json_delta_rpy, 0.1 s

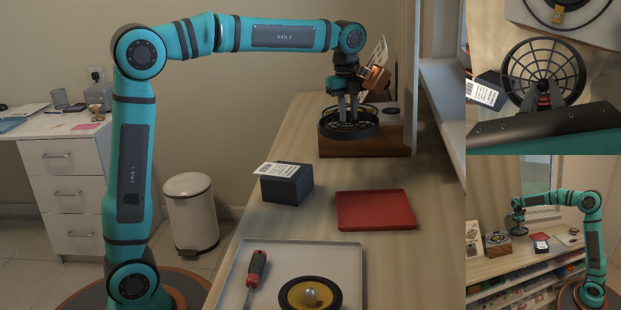R 616 411 178, 0 0 -100, 87 50 0, 22. Camera 740 -870 641, -33 86 -39, 94 30 -13

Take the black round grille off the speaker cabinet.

{"arm": {"position": {"x": 0.6, "y": -0.5, "z": -23.3}, "grip": 0.00}}
